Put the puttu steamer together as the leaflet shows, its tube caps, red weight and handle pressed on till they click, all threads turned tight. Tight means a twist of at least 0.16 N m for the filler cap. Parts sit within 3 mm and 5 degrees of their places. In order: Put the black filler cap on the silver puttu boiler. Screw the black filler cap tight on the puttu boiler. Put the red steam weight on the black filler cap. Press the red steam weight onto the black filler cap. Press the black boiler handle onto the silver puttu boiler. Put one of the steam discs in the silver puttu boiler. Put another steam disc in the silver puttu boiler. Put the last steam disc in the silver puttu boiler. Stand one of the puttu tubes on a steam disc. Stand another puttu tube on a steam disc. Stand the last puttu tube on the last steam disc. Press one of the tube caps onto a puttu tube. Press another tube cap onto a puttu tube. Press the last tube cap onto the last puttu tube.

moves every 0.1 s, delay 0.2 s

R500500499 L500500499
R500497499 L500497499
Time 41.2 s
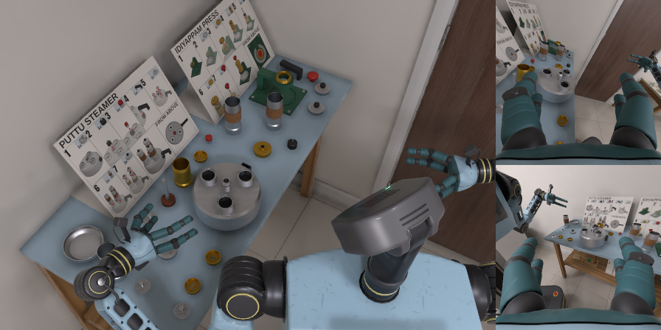C553 R605748424401515503503504600112t519434631i519566631m481566631r481434631e671766353 L458750396560517578577461449112t519566631i519434631m481434631r481566631e476784317

R500490499e500491500 L500490499e499491500
R500480499e500482500 L500480499e499482500
R500473499e500474500 L500474499e500474500
R500473499e500472499 L500473499e502472500
R500478499e500477499 L500478499e502477500
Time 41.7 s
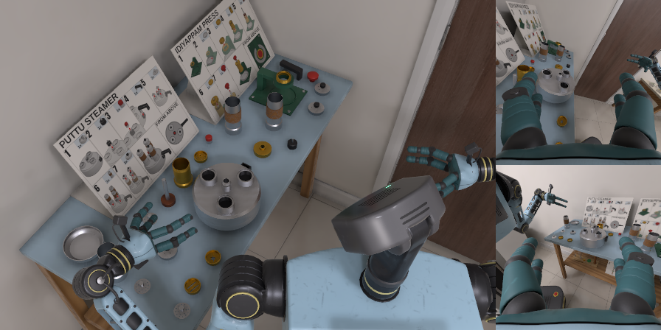C553 R605744425401515503503504600112t519434631i519566631m481566631r481434631e671762353 L458747396560517578577461449112t519566631i519434631m481434631r481566631e475780317

L500487499
hold
hold
hold
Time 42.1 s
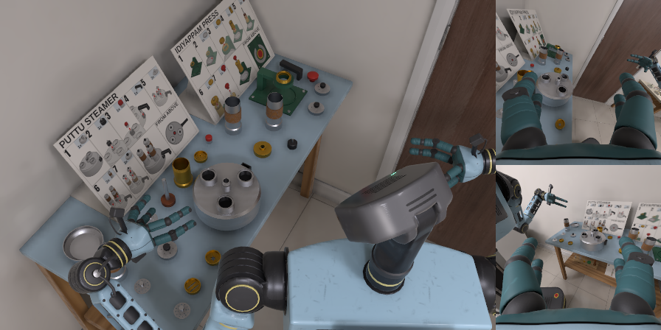C553 R605738424401515503503504600112t519434631i519566631m481566631r481434631e671756353 L458741396560517578577461449112t519566631i519434631m481434631r481566631e476774317

hold
B501498503
B503495509
B506491517
B509486526
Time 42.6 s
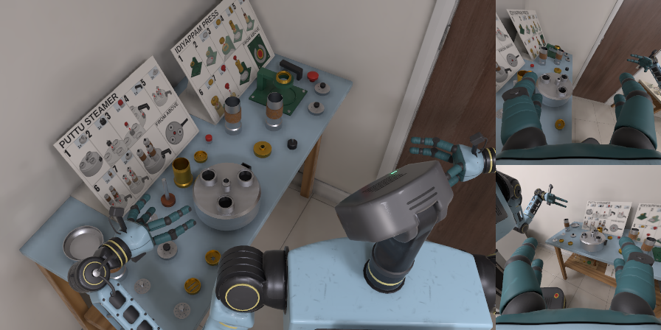C553 R605738425401516502503504600112t519434631i519566631m481566631r481434631e672756354 L458741396560517578577461450112t519566631i519434631m481434631r481566631e477774316

B512482534
B515478541
B517474547
B519470554
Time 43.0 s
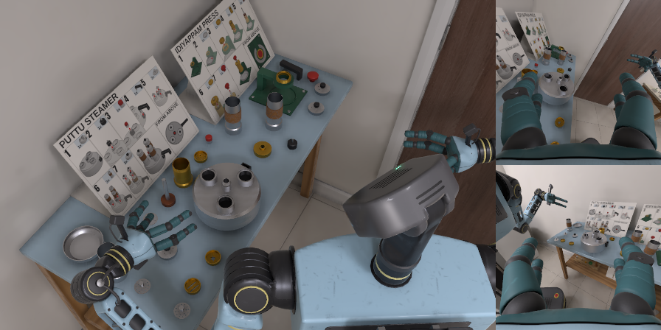C553 R603738432401516494495504600112t519434631i519566631m481566631r481434631e676756369 L458740391553517583581461456112t519566631i519434631m481434631r481566631e485774313

B522468561
B525465567
B527462571
B528460576
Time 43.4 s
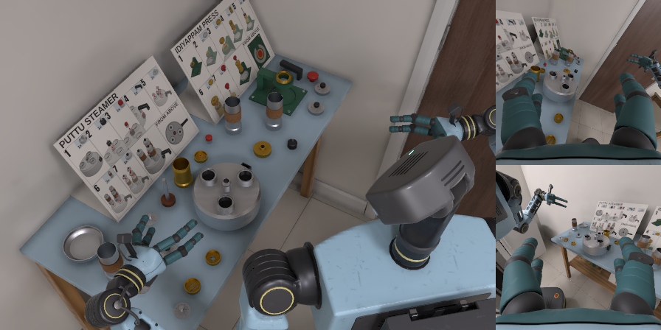C553 R597738446404515478478504598112t519434631i519566631m481566631r481434631e679756398 L461740382539517590587461470112t519566631i519434631m481434631r481566631e501774310

B529459579
B531457582
B532456584
B532455586
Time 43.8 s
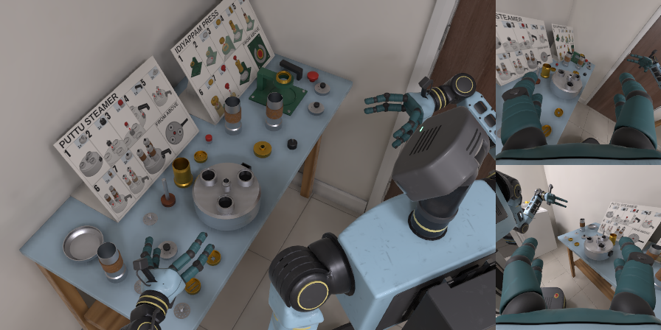C553 R585738464411515457457504590112t519434631i519566631m481566631r481434631e676756436 L468740371518517597591461490112t519566631i519434631m481434631r481566631e523774310

B532455586
B532455586
B532456585
B532456584
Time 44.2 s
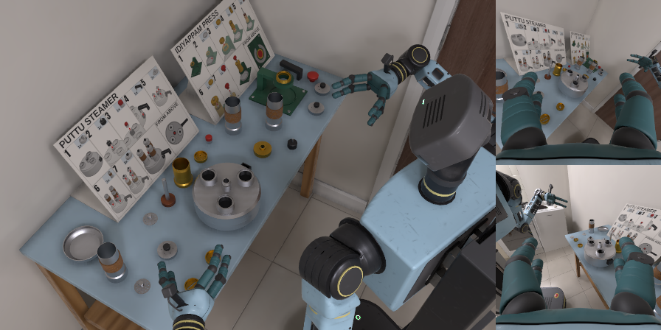C553 R568738480425515436436504577112t519434631i519566631m481566631r481434631e663756476 L477740361493517598591461513112t519566631i519434631m481434631r481566631e546774315

B531457581
B529459578
B527462573
B525464569
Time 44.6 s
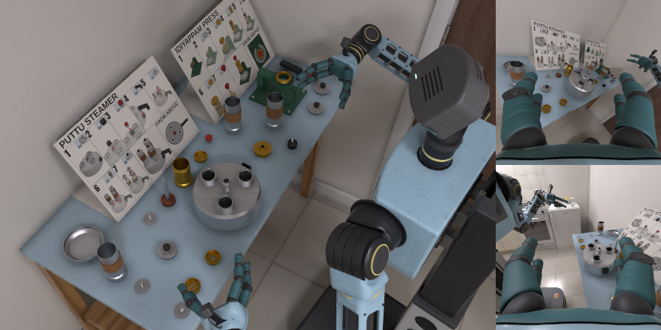C553 R548738492442515420419504559112t519434631i519566631m481566631r481434631e642756509 L488740354470517594585461535112t519566631i519434631m481434631r481566631e566774325

B523466564
B521469558
B519473551
B516476544
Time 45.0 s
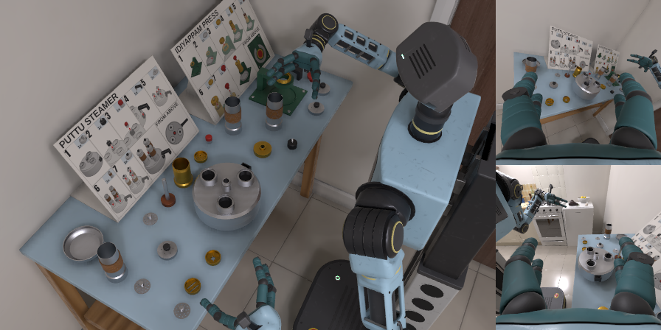C553 R530738497459515410409504542112t519434631i519566631m481566631r481434631e619756532 L499740350452517586577461551112t519566631i519434631m481434631r481566631e580774337

B513480537
B510484530
B508488522
B505493513
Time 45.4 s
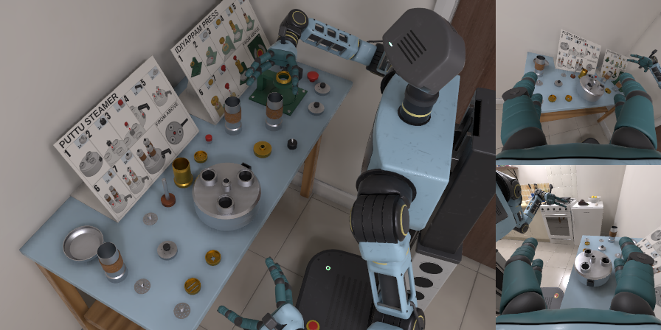C553 R518738498471515406405504530112t519434631i519566631m481566631r481434631e604756543 L505740349442517579570461560112t519566631i519434631m481434631r481566631e587774345

B502497505
hold
hold
hold
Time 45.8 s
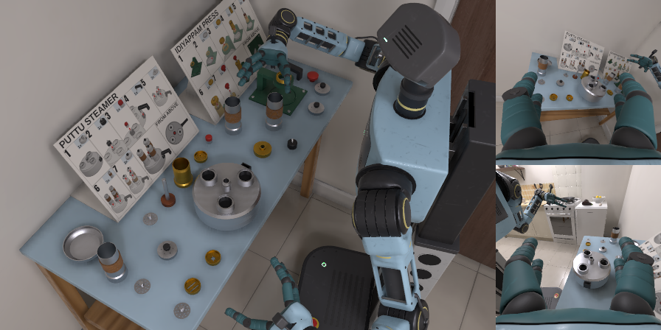C553 R515738498474515405404504527112t519434631i519566631m481566631r481434631e601756545 L507740348439517577568461562112t519566631i519434631m481434631r481566631e588774347

hold
hold
L499498501501500500500
L495495503503500500500
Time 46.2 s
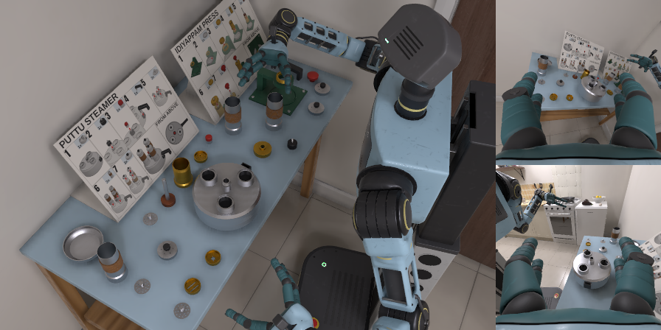C553 R515738498474515405404504527112t519434631i519566631m481566631r481434631e601756545 L507740348439517577568461562112t519566631i519434631m481434631r481566631e588774347

L487489507507500501500e494500496
L478482512513501501500e490499493
L469475517518502500500e486499490
L462468523524503498500e481498488
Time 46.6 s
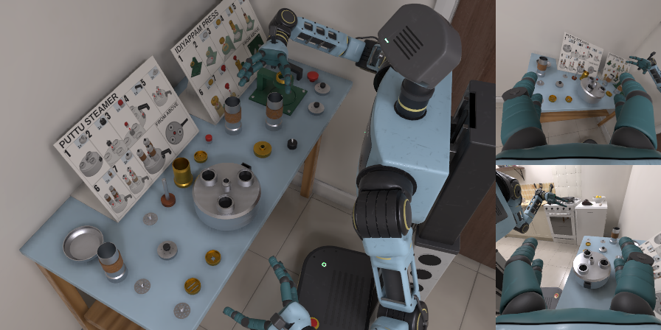C553 R515738498474515405404504527112t519434631i519566631m481566631r481434631e601756545 L505738349439514578568458560112t519566631i519434631m481434631r481566631e587774345

L456463528529503496500e476498487
L451458533534504493500e473497485
L448454538539506489500e469495484
L445453543544507484500e466493483
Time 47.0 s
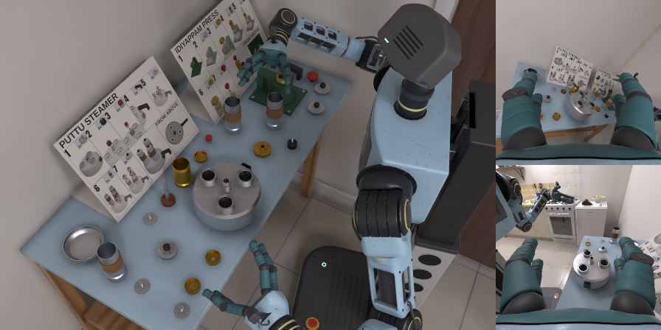C553 R515738498474516405404504527112t519434631i519566631m481566631r481434631e601756545 L493729357442496582568443545112t519566631i519434631m481434631r481566631e580773341

L443454546548509478500e463491483
L441458548551510472500e461488484
L441465550554512465500e459485484
L440475550556513458500e458482485
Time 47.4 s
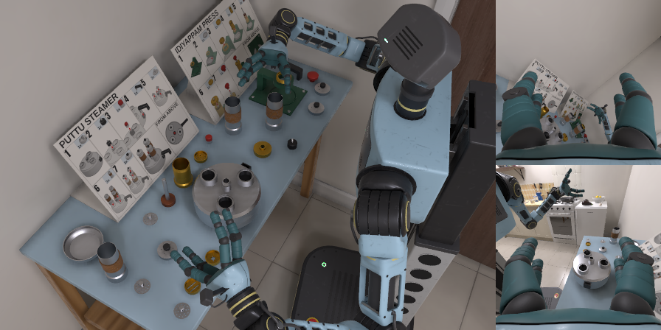C553 R515738498473516405404504527112t519434631i519566631m481566631r481434631e601756545 L475713370446469579558419507112t519566631i519434631m481434631r481566631e568770335

L439489549557512452500e457479485
L438506545558511445500
L440524540560508439500
L444541533565506432500e458468487
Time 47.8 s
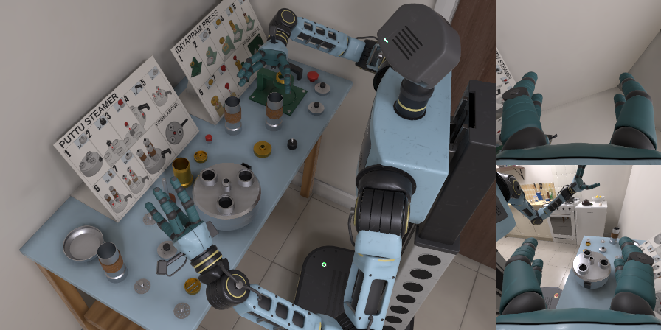C553 R515738498473516405404504527112t519434631i519566631m481566631r481434631e601756545 L456705386439452563516415450112t519566631i519434631m481434631r481566631e554765331

L451556525571503426500e459464488
L462566515578499424500e461462489
L474570506581493425500e465462491
L487568498581487430500e470465493
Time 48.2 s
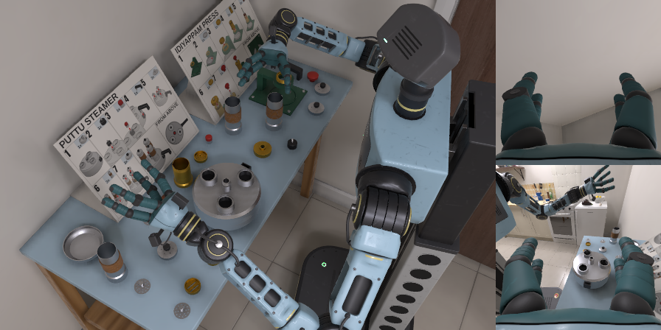C553 R515738498473516405404504527112t519434631i519566631m481566631r481434631e601756545 L438716396414470541465476409112t519566631i519434631m481434631r481566631e541756329

L497562492580481436500e475469495
L504554488577475443500e480474497
L508545486574470449500e484479499
L511537486570466454500e487483500
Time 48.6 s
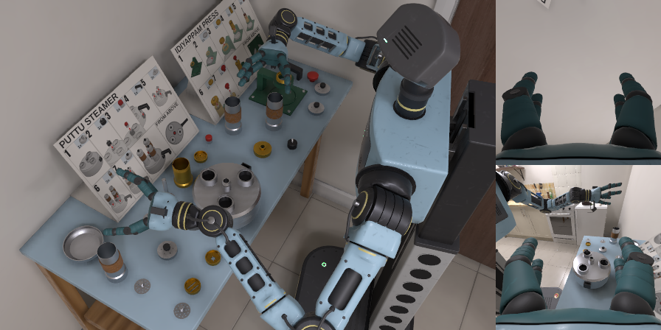C553 R515738498474515405404504527112t519434631i519566631m481566631r481434631e601756545 L432738396404515522495571430112t519566631i519434631m481434631r481566631e533747327

L513529487566463459500e489487501
L515523489561462463500e491489501
L515518491556461467500e492491501
L516514493551462470500e493493502
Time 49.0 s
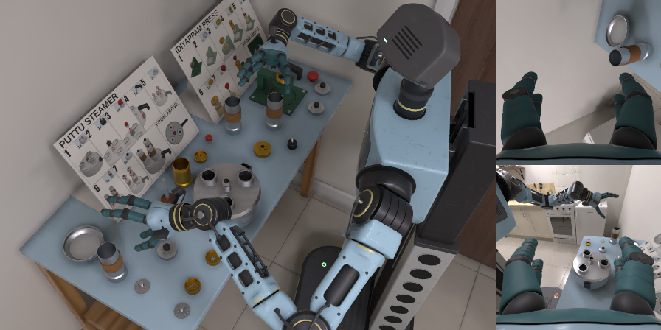C553 R515738498474515405404504527112t519434631i519566631m481566631r481434631e601756545 L435750391414549514550586504112t519566631i519434631m481434631r481566631e530742327

L516511495545463473500e494494502
L516508497539465475500e495495502
L515506498534468478500e495495502
L514504499528472480500e496496501
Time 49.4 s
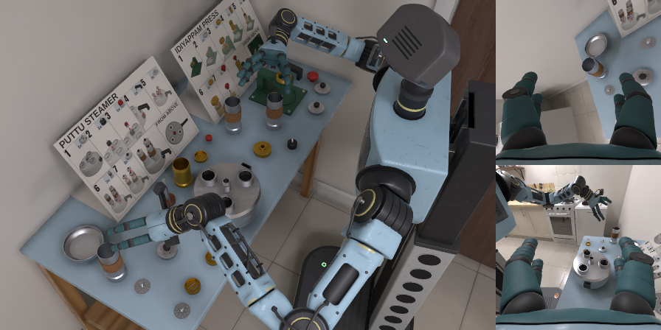C553 R515738498474515405404504527112t519434631i519566631m481566631r481434631e601756545 L440756389428568514559548565112t519566631i519434631m481434631r481566631e528739327

L513503499523476483500e496497502
L511502500518480486500e496497502
L509501500514485489500
L507500500509490492500
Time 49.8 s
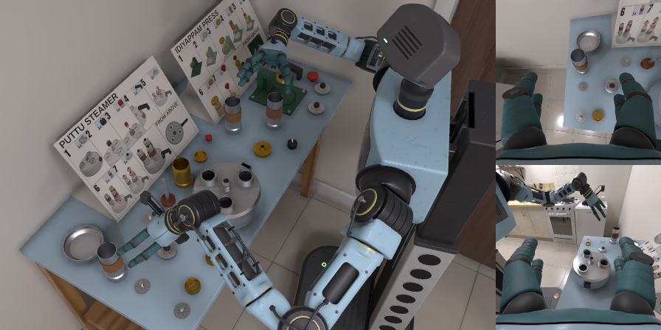C553 R515738498474515405404504527112t519434631i519566631m481566631r481434631e601756545 L445757389440578517541513590112t519566631i519434631m481434631r481566631e528738327

hold
L502499500502497498500
hold
hold
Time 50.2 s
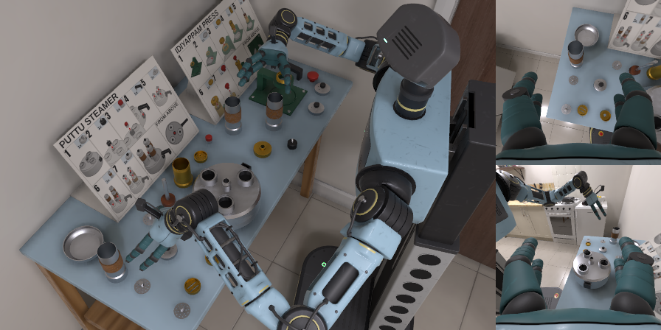C553 R515738498474515405404504527112t519434631i519566631m481566631r481434631e601756545 L447758389445581518532500595112t519566631i519434631m481434631r481566631e527738327

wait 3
L502500499
L503499499
hold
hold
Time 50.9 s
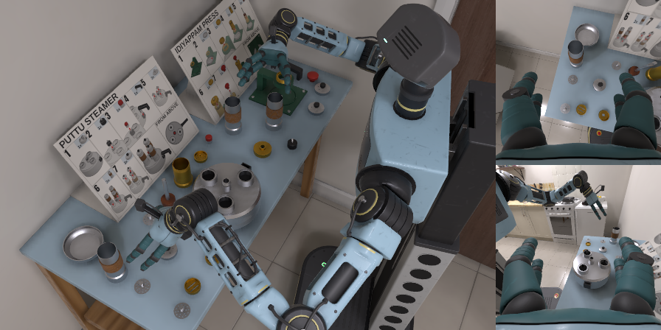C553 R515738498474515405404504527112t519434631i519566631m481566631r481434631e601756545 L447758389445582518531500595112t519566631i519434631m481434631r481566631e527738327

hold
hold
R508504503503501498500t500508500i500492500m500492500r500508500
R515510506507503495500t500512500i500488500m500488500r500512500
R523522510514507491500t500511500i500489500m500489500r500511500
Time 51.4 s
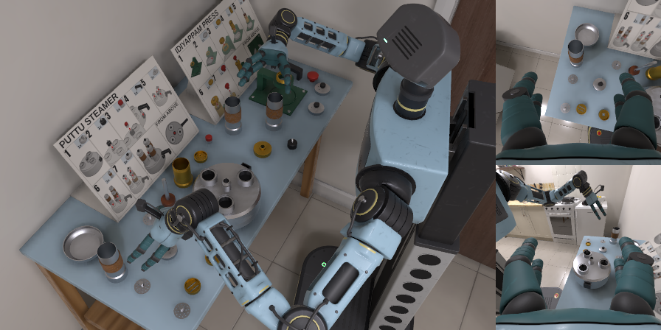C553 R515738498474516405404504527112t519434631i519566631m481566631r481434631e601756545 L447758389445582518531500595112t519566631i519434631m481434631r481566631e527738327

R528534513519510487500t500511499i500489499m500489499r500511499
R529544513525512483500t500511500i500489500m500489500r500511500
R528549512528513480500t500511500i500489500m500489500r500511500
R526551510530513479500t500512500i500488500m500488500r500512500
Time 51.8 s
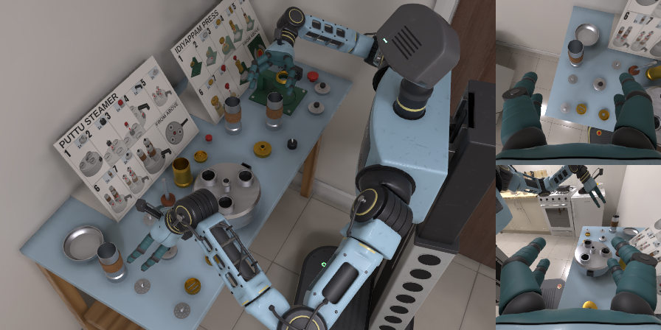C553 R521745501469531410407509536086t519449631i519552631m481552631r481448631e613751547 L447758389445582518531500595112t519566631i519434631m481434631r481566631e527738327

R524551509531514478500t500512500i500489500m500489500r500511500
R522550509531514478500t500511500i500489500m500489500r500511500
R521550508532515478500t500505500i500495500m500495500r500505500
R520551508532515479500t500503500i500495500m500495500r500505500
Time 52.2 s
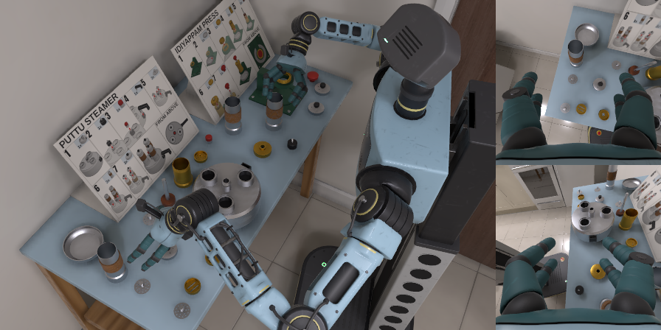C553 R529762505468564430417516553059t519464631i519539631m481539631r481461631e622743549 L447758389445582518531500595112t519566631i519434631m481434631r481566631e527738327

R518551507531514479500t500502499i500497499m500497499r500503499
R517546507528513481500t500509498i500486497m500486497r500514497e468425524
R515541508525512484500t500504499i500495499m500495499r500506499e450399520
R515538508522511486500t500499501i500500501m500500501r500500501e438400509
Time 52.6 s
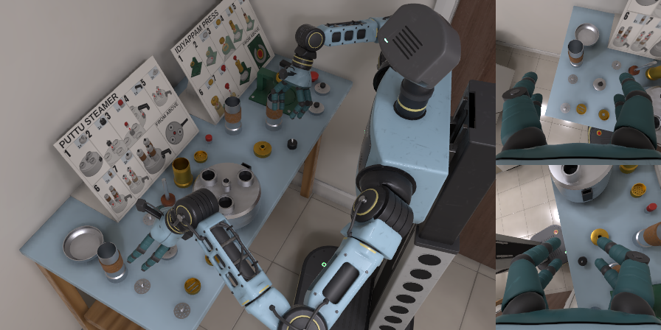C553 R535779508477589460430514570048t519469631i519533631m481533631r481467631e618729555 L447757389445582518531500595112t519566631i519434631m481434631r481566631e527738327

R515540507521510486500i500504501m500504501
R516545504520509485500r500496501
R515544502517508487500
R513538501512505491500t500499500i500501500m500501500
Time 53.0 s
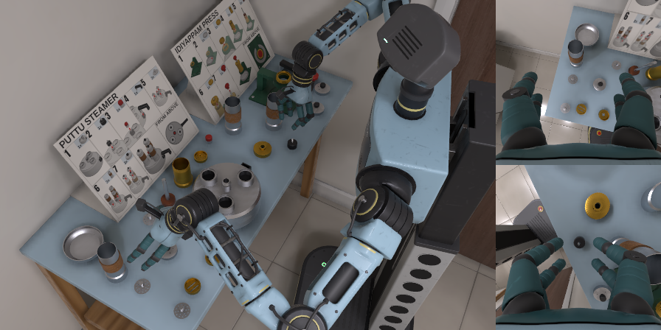C553 R540792511490598486441506581044t519470631i519530631m481530631r481470631e598701557 L447758389445582518531500595112t519566631i519434631m481434631r481566631e527738327

R509525501507503496500
R506513501
hold
hold
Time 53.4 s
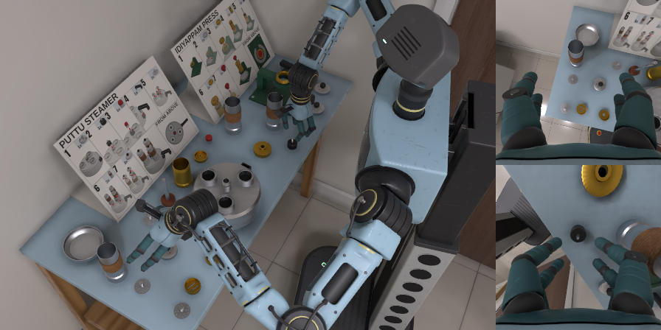C553 R543804512500600499447501584046t519469631i519531631m481531631r481469631e583698554 L447758389445582518531500595112t519566631i519434631m481434631r481566631e527738327

hold
hold
R501508500
R501517501e483502495
R501525501e473501491
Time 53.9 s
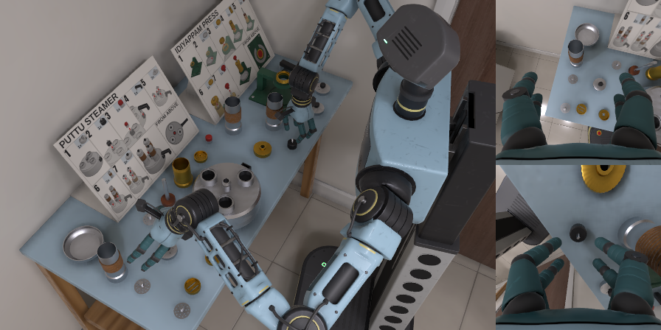C553 R544804512500600500447500585046t519469631i519531631m481531631r481469631e583698554 L447758389445582518531500595112t519566631i519434631m481434631r481566631e527738327

R501527500500500499500t500505500i500495500m500495500r500505500e472505491
R500524500
R501519500t500506500r500505500
R501513500t500506500i500495500m500495500r500506500
